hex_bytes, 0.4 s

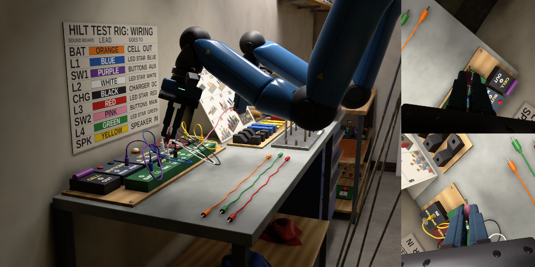R 124 220 1367, -12 92 38, 61 37 -70, 11. L -77 219 1002, -29 94 -16, -96 -30 0, 11. Base. Camera 1236, 0 22 98, 100 1 0

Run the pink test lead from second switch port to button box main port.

5656E37937F5523A49FFF620A787FE81853A5BEFFF800800800
